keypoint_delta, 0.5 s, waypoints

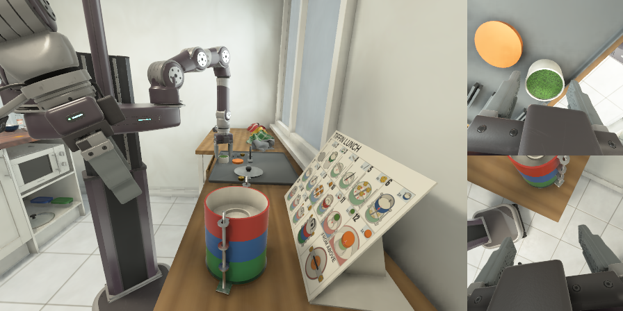R -168 130 295, 30 93 20, 54 0 -84, 94. L -52 346 1102, 0 100 0, -91 0 -41, 70. Base. Camera 1250, 0 30 95, 100 -1 0

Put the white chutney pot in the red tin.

R499500500501500500501500500 L499511500502501500502500500 B500500500
